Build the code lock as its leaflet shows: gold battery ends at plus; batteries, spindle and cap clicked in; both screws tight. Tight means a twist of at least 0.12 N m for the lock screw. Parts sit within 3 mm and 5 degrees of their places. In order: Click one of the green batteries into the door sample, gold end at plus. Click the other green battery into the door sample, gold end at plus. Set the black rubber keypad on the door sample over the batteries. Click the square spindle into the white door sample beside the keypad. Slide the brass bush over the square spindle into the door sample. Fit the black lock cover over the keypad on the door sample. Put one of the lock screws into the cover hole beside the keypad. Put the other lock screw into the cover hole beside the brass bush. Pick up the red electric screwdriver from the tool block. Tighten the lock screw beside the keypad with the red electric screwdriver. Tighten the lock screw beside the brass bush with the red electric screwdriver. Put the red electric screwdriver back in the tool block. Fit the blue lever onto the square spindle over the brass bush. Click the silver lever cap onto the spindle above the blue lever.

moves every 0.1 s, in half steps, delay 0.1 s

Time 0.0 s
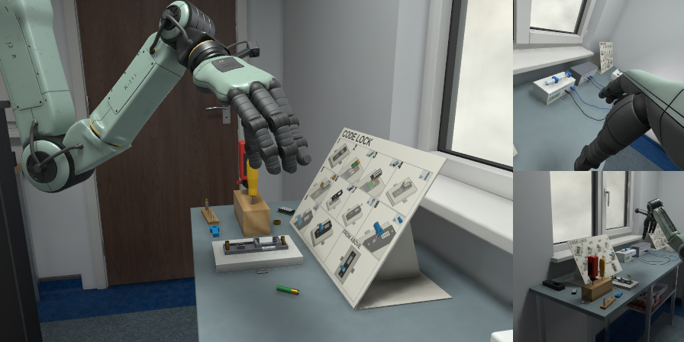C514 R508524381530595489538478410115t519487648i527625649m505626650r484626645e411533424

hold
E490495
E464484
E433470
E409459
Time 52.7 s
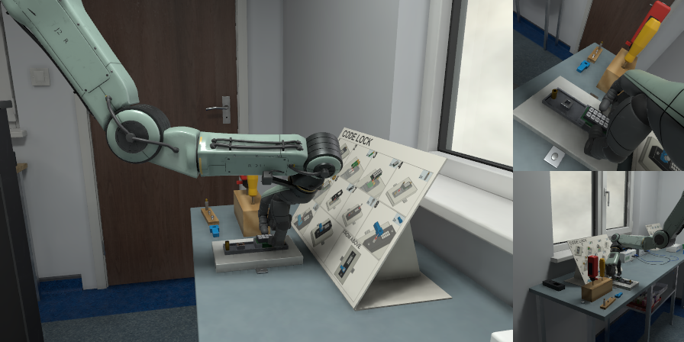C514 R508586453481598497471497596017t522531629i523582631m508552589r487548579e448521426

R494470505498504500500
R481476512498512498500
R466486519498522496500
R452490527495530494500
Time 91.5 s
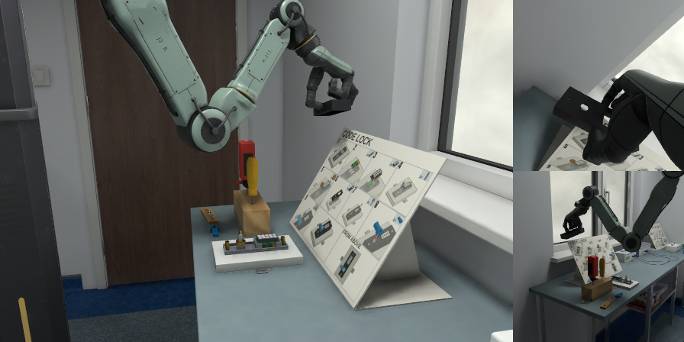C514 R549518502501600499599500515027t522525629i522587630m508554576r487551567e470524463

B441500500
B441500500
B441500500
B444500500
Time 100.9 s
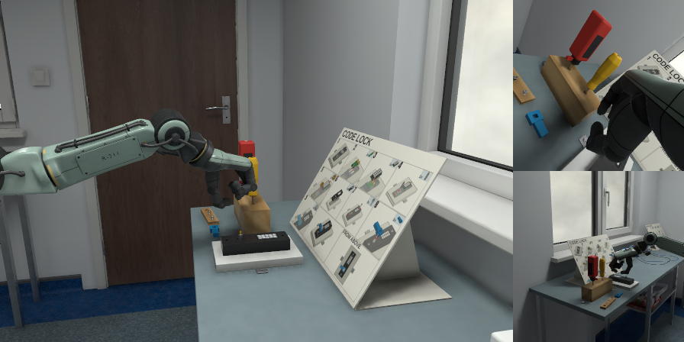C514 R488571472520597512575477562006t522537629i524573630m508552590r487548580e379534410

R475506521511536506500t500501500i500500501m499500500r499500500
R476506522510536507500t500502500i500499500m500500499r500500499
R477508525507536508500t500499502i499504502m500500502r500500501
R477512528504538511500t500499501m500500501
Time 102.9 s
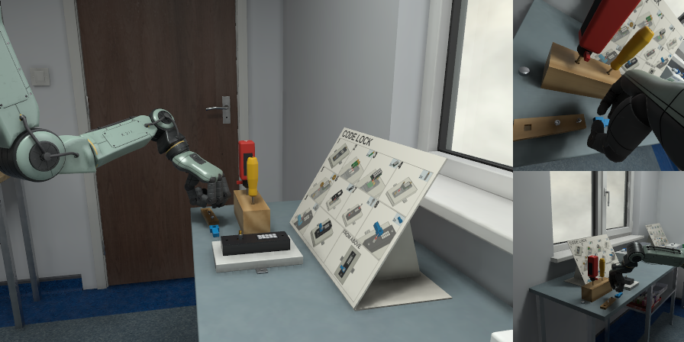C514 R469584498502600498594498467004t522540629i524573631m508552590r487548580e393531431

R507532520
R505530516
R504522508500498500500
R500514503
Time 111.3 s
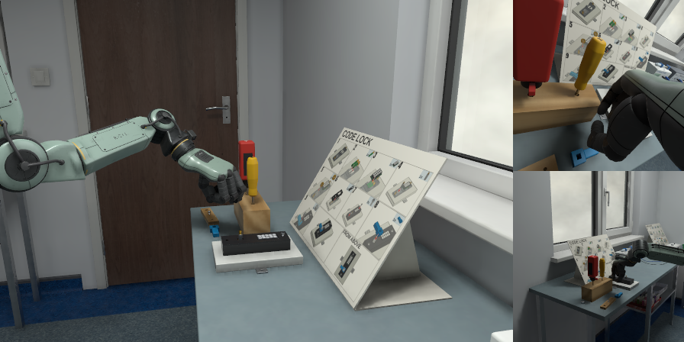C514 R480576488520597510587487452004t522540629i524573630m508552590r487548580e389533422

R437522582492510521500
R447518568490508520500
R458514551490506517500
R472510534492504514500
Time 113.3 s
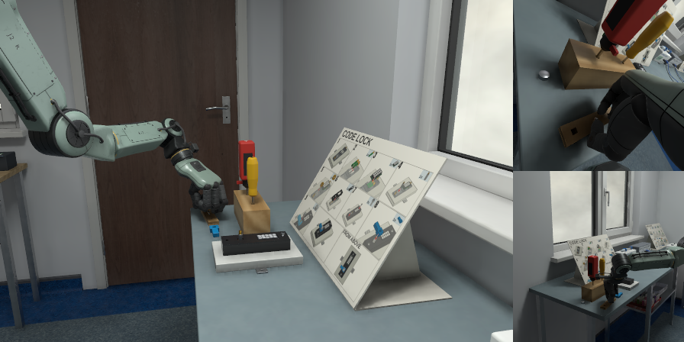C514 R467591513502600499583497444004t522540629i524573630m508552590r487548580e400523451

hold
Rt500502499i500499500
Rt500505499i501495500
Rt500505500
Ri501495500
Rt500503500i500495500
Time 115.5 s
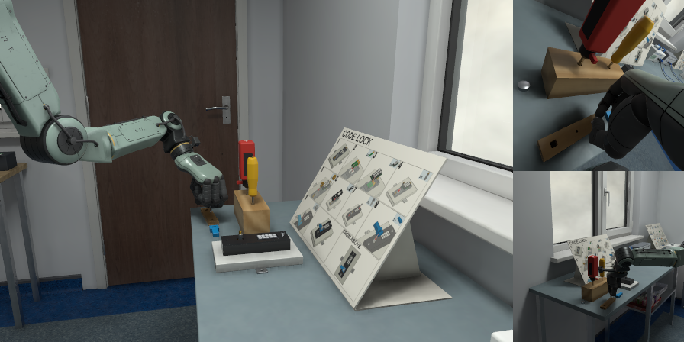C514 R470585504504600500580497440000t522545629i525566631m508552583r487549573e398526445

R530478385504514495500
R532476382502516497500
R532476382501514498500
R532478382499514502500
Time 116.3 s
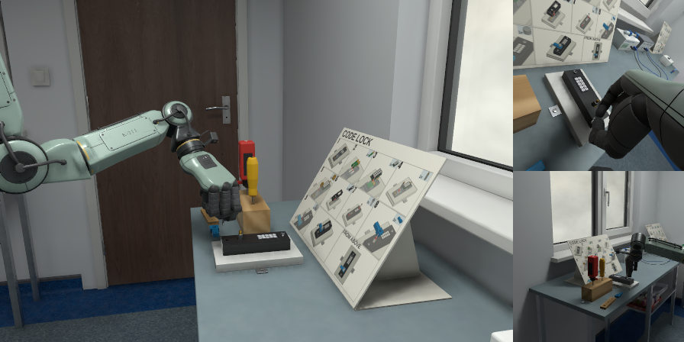C514 R482576455504600501567498426000t522545629i525566631m508552583r487549573e391533420

R512508457495504504500
R507514478496502502500
R503516492
R500512500
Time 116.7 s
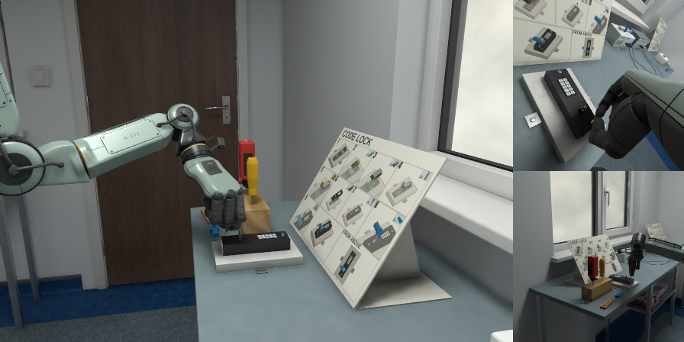C514 R484578447502600499565498424000t522545629i525566631m508552583r487549573e391533418

hold
hold
hold
R500500500501500498500
R500502500502500497500
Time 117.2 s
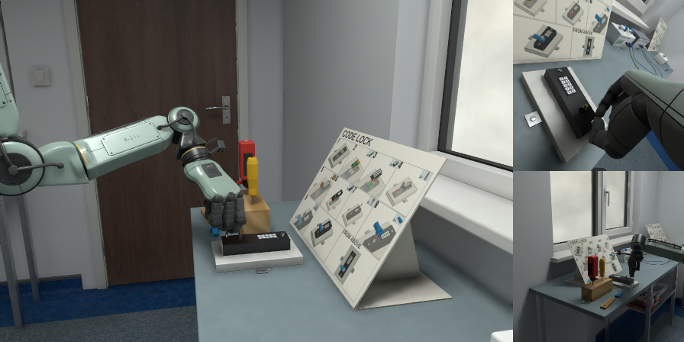C514 R484579447502600498565497424000t522545629i525566631m508552583r487549573e391533418

R500506500502500494500
R498508499
R498510499501500498500
R500512500
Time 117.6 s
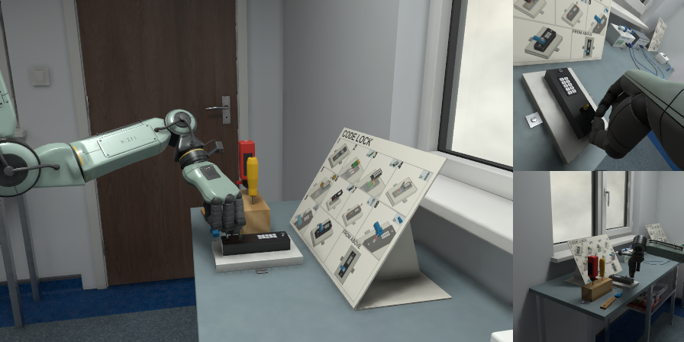C514 R484580447505600499565496424000t522545629i525566631m508552583r487549573e389533417

R501512498
R501512498
R500510500
R500506500
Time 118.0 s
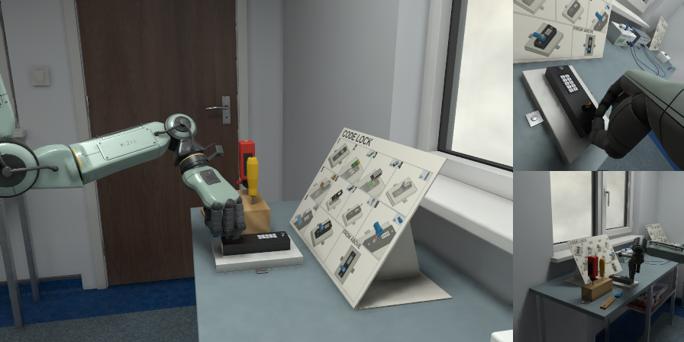C514 R484583447505600500565497424000t522545629i525566631m508552583r487549573e389533417

R500504500
hold
Rt500503498
hold
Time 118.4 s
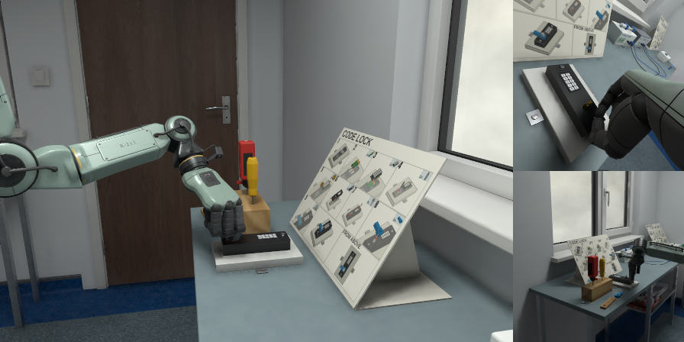C514 R484584447505600500565497424000t522545629i525566631m508552583r487549573e389533417

Rt500501499i500499499
Rt500500501i500501500
Rt500499500
hold
Rt500498500i500502500
Rt500497500i499504500m500500501r500500501
Rt500495500i499507500m500500503r500499503
Rt500497500i499505500m500500505r500499504
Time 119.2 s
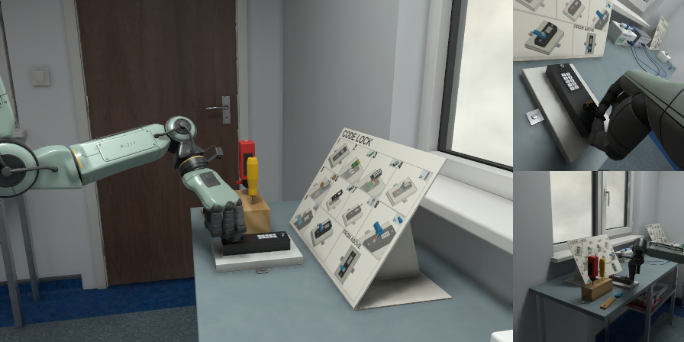C514 R484584447505600500565497424000t522542629i525569631m508552583r487549574e389533417

Rm500500505r500499504
Rr500500503
Rr500500502
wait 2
R500494500t500500499
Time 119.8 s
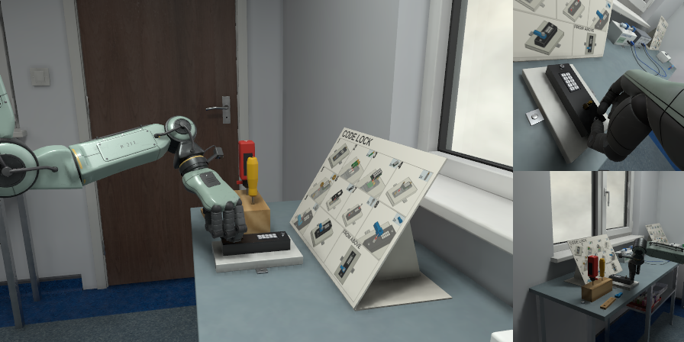C514 R484584447505600500565497424004t522539629i524573631m508552589r487548579e389533417

R500484500m500500501
R500470500
R500460500
R500460500
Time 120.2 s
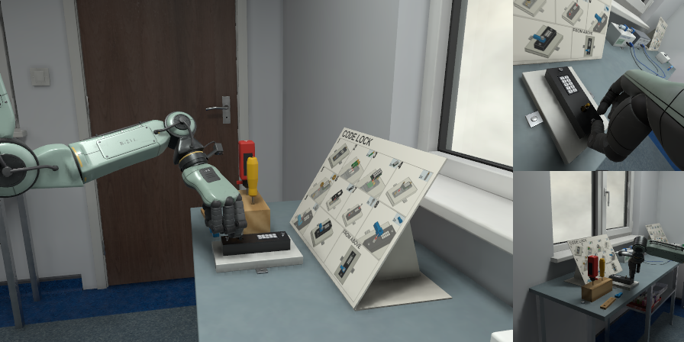C514 R484580447505600500565497424004t522540628i524573631m508552589r487548579e389533417

R500464500500500500500
R500474500
R500484500
R500494500
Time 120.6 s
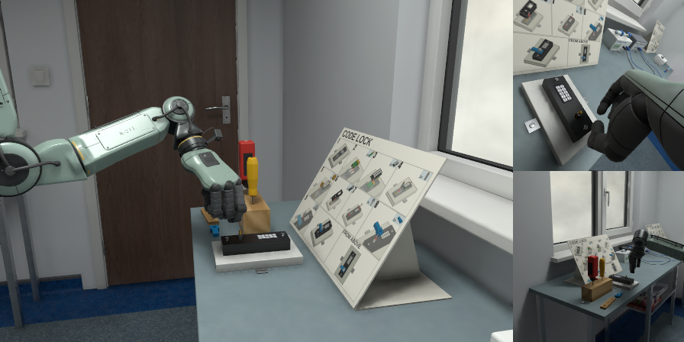C514 R484572447506600500565496424004t522540628i524573631m508552590r487548579e390533418

hold
hold
Rt500499502i499502502
Rt501491510i498512512m499499511r500499506
Rt500473519i496531519m498514538r499503531
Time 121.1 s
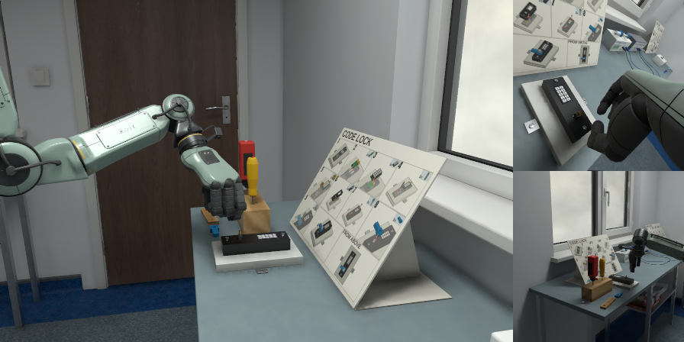C514 R484572447505600500565496424005t522539630i524574632m508552590r487548579e390533418

Rt501461518i500543515m497549556r498526557
Rt500462510i502537505m498565547r497566557
Rt498473501i506520499m499552521r498568534
Rt497486497m500527502r500546509
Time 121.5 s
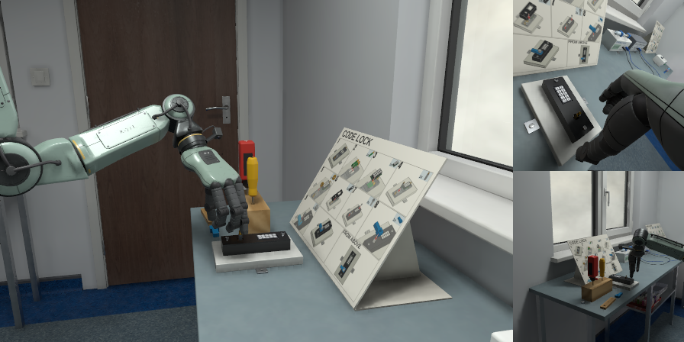C514 R484572447505600500565497424098t523496650i523622650m505604650r484590644e390533418

Rt497494498i503502500m500515499r500523499
hold
hold
hold
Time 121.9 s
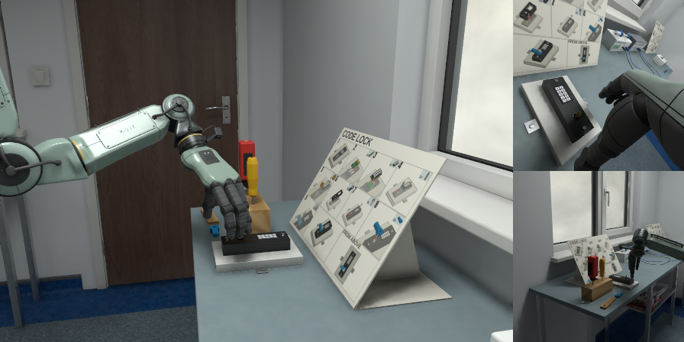C514 R484572447505600500565496424115t519487647i527625649m505625650r484626646e390533418

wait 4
R501494506502496497500t500505501i500497501m500499500
R502484514502492494500t500509501i500493501m500496500r500496500
R505472531503484490500t500512501i500490501m500493500r500493500
R507462545505476486500t500511500i500489500m500490500r500490500
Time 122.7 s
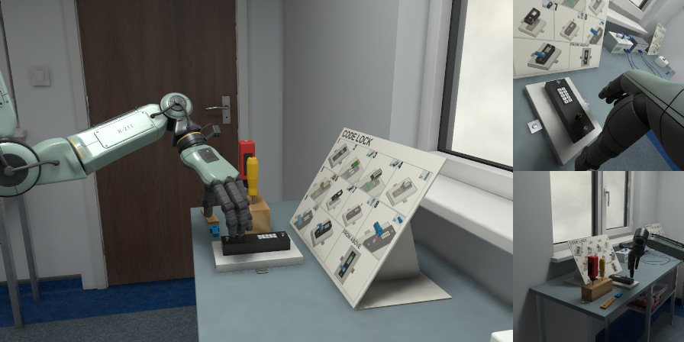C514 R485570449508600501567496426112t519492648i527622650m505624650r484625646e389533417

R509448562506468485500t500511500i500490500m500489500r500490500
R514436575505460484500t500511500i500490500m500489500r500489500
R515430583501456486500t500507500i500490500m500489500r500489500
R516430586498456489500t500507500i500491500m500489500r500489500
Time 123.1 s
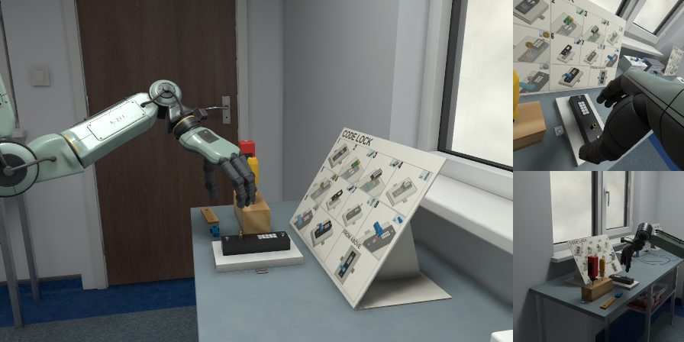C514 R487559462518598507582489444085t520506649i527608650m505611650r484612646e388533418

R518430590498454493500t500505500i500496500m500495500r500496500
R518432593494454498500i501497500m500495500r500496500
R517436595490454503500m500499500r500496500
R519438596488456509500t500503500i500497500m500498500
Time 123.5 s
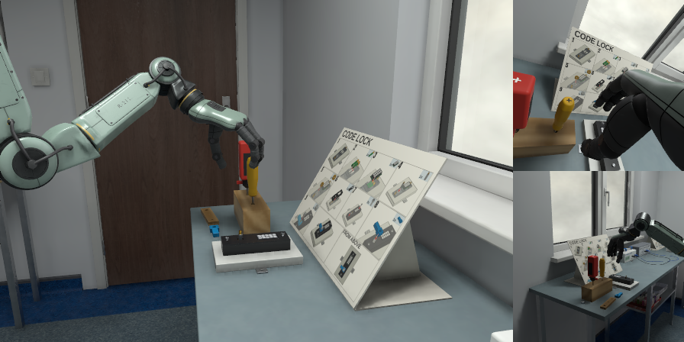C514 R491543482520597510595483475069t520513649i527600650m505602650r484603646e395532425

R518444590488460513500t500501500i500499500m500498500r500499500
R516452579488466513500t500503500i500498500r500499500
R512464564489474514500t500499500i500501500
R510472550492480514500
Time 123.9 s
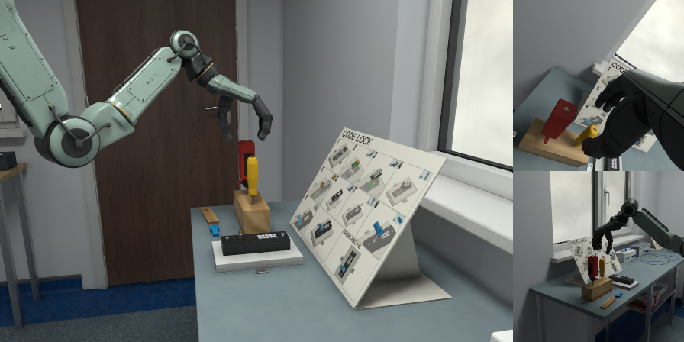C514 R495531501509599505599491506065t520515649i527598650m505599650r484600646e409525441

R508482533494486511500
R504490518496492505500
R501494508499496502500
hold
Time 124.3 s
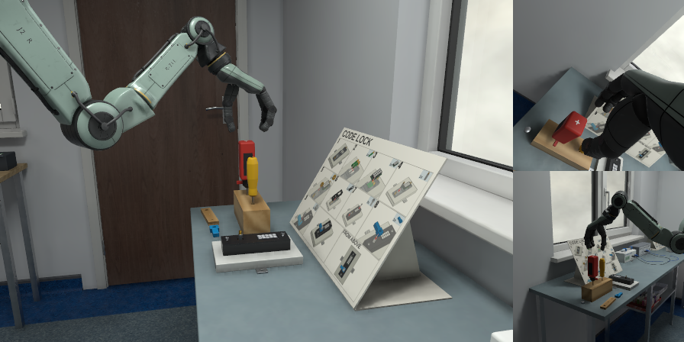C514 R496527509501600500598499518066t520514649i527599650m505599650r484599646e417519448

hold
hold
R499508504
R498516509
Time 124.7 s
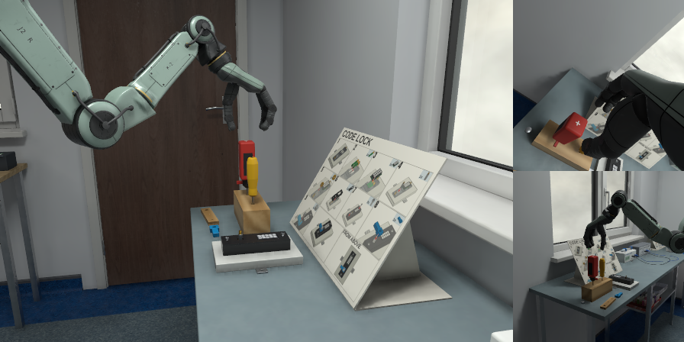C514 R496527510501600500598499518066t520514649i527599650m505599650r484599646e417518449

R495528516
R495536524
R495540521
R497540515502500501500
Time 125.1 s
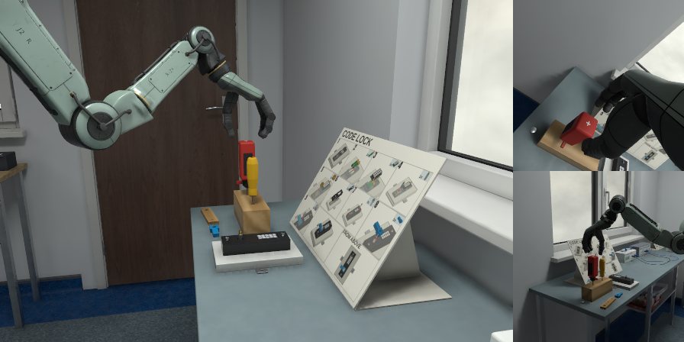C514 R495534514500600500598500518066t520514649i527599650m505599650r484599646e416519449

R498536506
R500530500
R500528500
R500528500
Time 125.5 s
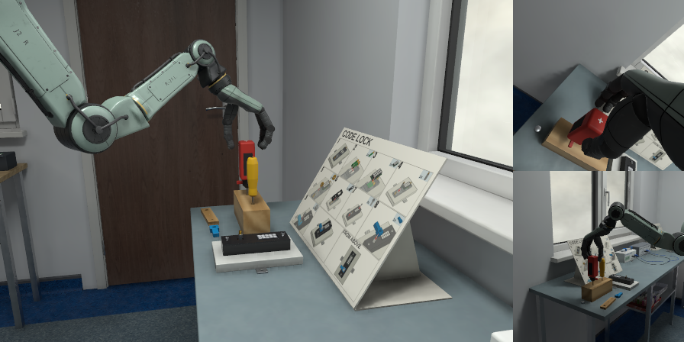C514 R495541515500600500598500518066t520514649i527599650m505599650r484599646e414520448

R500528500
R500526500
R498522499
R498516499
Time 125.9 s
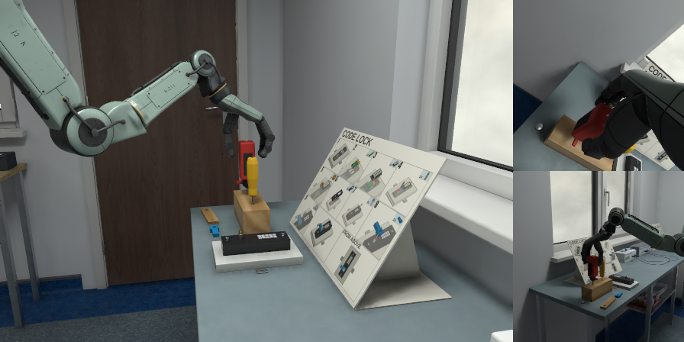C514 R495547515500600500598500518066t520514649i527599650m505599650r484599646e412522446

R500508500
hold
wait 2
Rt500504500i500497500m500496500r500497500
Rt500505500i500495500m500495500r500495500
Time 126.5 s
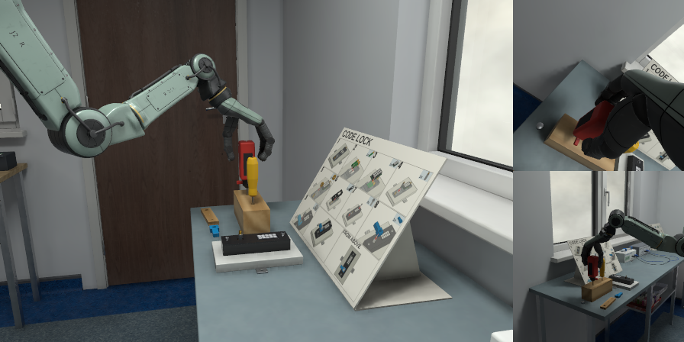C514 R495549515500600501598500518066t520514649i527599650m505599650r484599646e412522445

Rt500505500m500495500r500495500
Rt500504500i500495500m500495500r500495500
Rt500504500i500495500m500495500r500495500
Ri500494500m500495500r500495500
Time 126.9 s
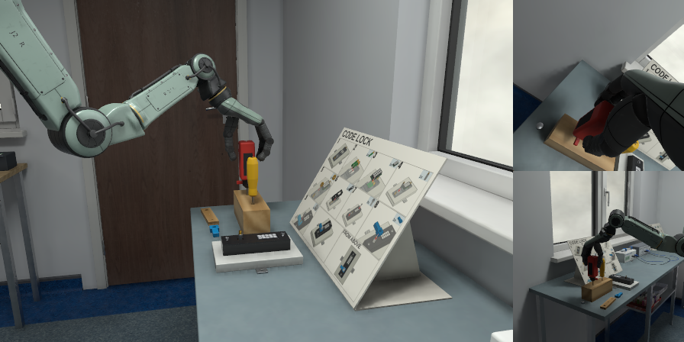C514 R495549515500600501598500518055t520519649i527594650m505593650r484593646e412522445

Rt500503500i500494500m500495500r500494500
Rt500504500i500494500m500495500r500494500
Ri500494500m500495500r500494500
Rt500504500i500497500m500495500r500494500
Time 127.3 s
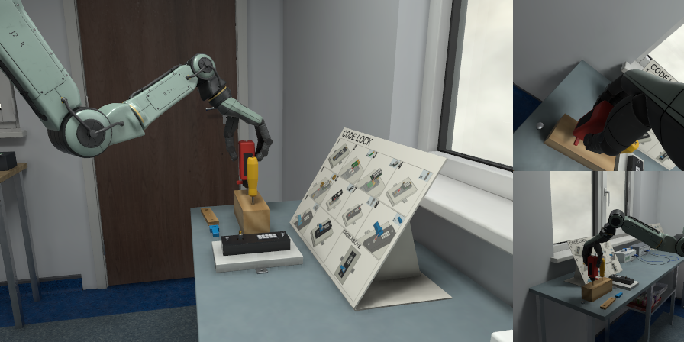C514 R495549515500600501598500518044t520523649i527586650m505587650r484586646e412522445

Rt500504500i500500499m500494500r500494500
Rt500505499i500495499m500498499r500495500
Rt501520496i500487497m500495498
Rt503533490i499479495m500491496
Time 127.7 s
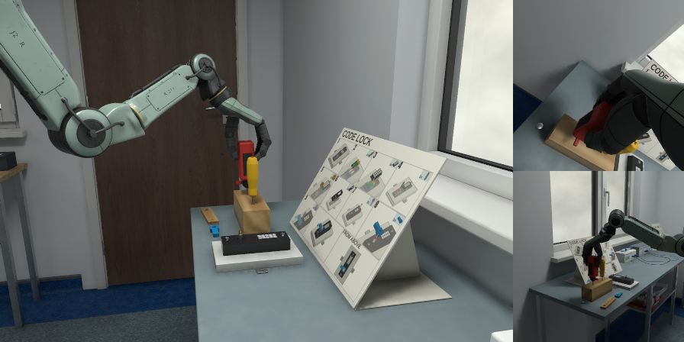C514 R495549515500600501598500518039t520525649i527584650m505583651r484579646e412522445

Rt503538488i499477493m500489496
Ri499476493m501487496r500499500
Rt504537488r500498500
Rt504537487
hold
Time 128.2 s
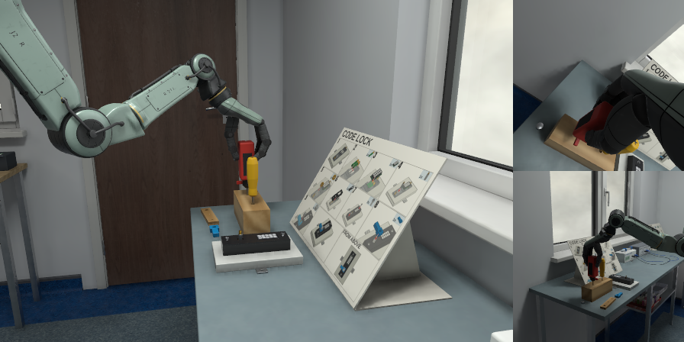C514 R495549515500600501598500518036t520528648i527583650m505583650r484577646e412522445

R500494500
R500484500
R500468500
R500452500
R498446499
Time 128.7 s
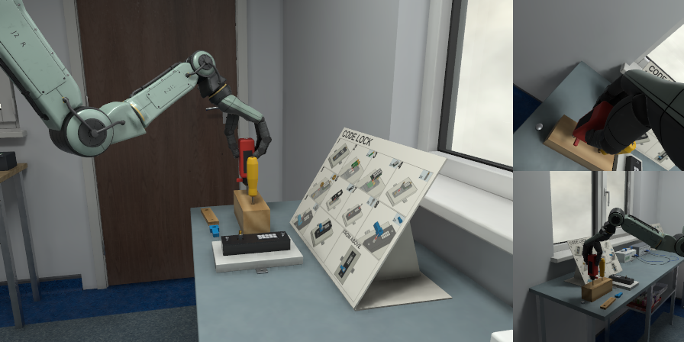C514 R495546515500600501598500518036t520529648i527583650m505584650r484576646e412522446

R498446499
R500448500
R500450500
R508458496
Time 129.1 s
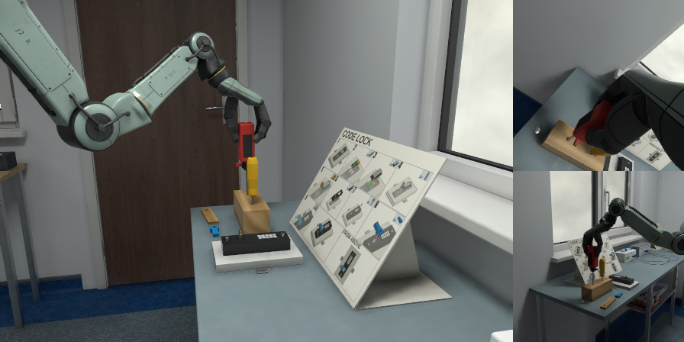C514 R495534515500600501598500518036t520529648i527583650m505584650r484576646e415519449

R517468490502498497500
R534482478507500490500i500474492m500486495
R554492460510500483500
R563498435510500483500
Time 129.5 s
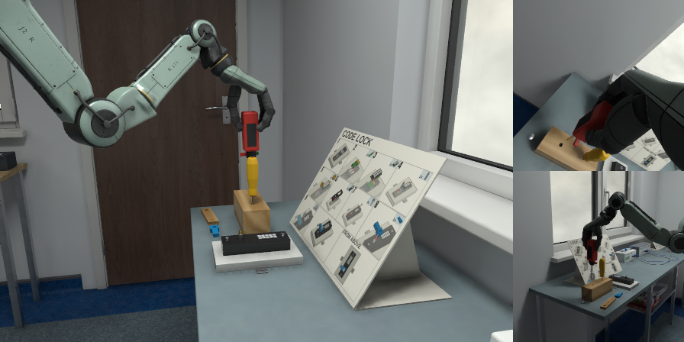C514 R499528513503600503598496519036t520529648i527583650m505584650r484576646e418518449

R562500409511500486500
R551504391507500490500
R534506381501500498500
R520506378496502505500
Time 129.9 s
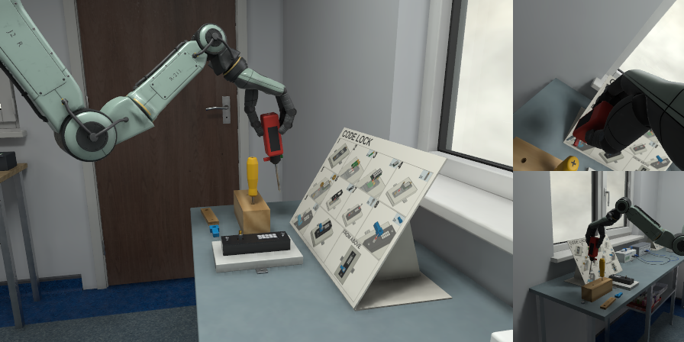C514 R513528495514599510597485518036t520529648i528583650m505583650r484576646e417523437

R515506379493502510500
R509508390490500513500
R507504406489500514500
R504506424489502514500
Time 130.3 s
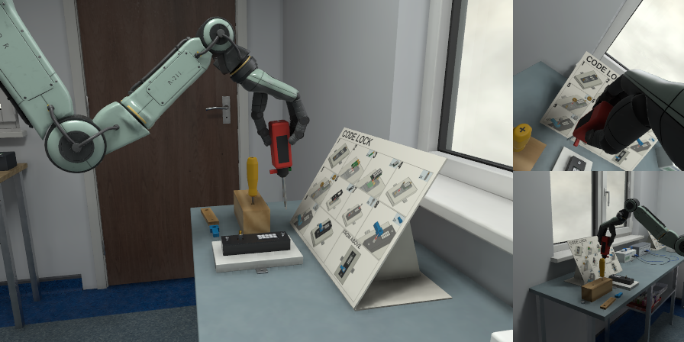C514 R516530468508600506598491518036t520529648i528583650m505583650r484576646e418525426

R503508445490502510500
R502512467494500505500
R500514487
R498512499
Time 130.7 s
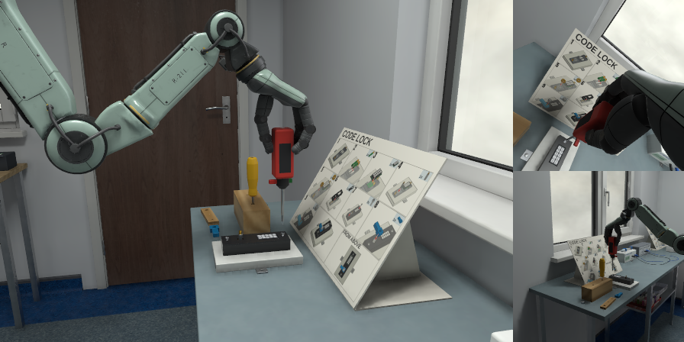C514 R516533455500600501598500518036t520529648i528583650m505584650r484576646e420525423

hold
hold
hold
hold
R503500502
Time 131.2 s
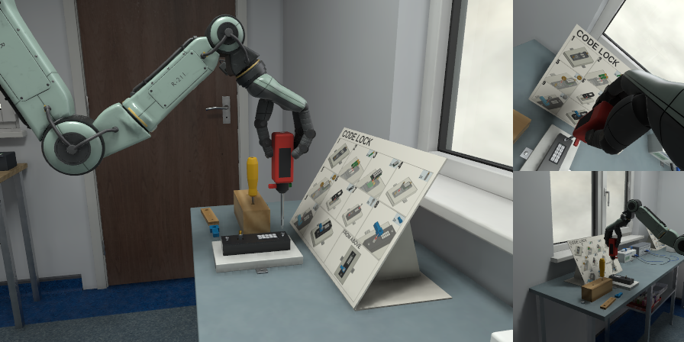C514 R516534455500600500598500518036t520529648i528583650m505584650r484576646e419525423

R508502503
R505502504
R502504501500502500500
R498504499
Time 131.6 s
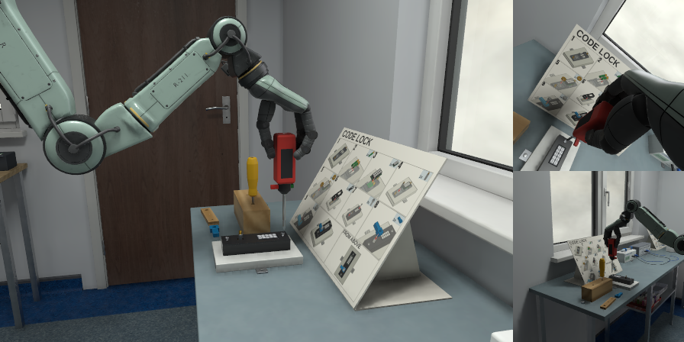C514 R517535456500600500598500518036t520529648i528583650m505584650r484576646e420525423

R498502499
R500504500
R500506500
R500504500
